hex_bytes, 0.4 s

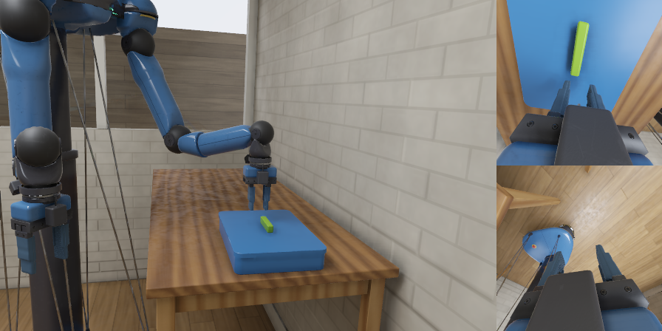R -386 328 679, 0 100 0, -36 0 -93, 62. L 44 325 1093, 0 100 -1, -98 0 -20, 35. Base. Camera 434, 1 18 98, 100 -4 0

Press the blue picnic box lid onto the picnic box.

80080080080080080055D44E8BE7E48137F2800261800800800
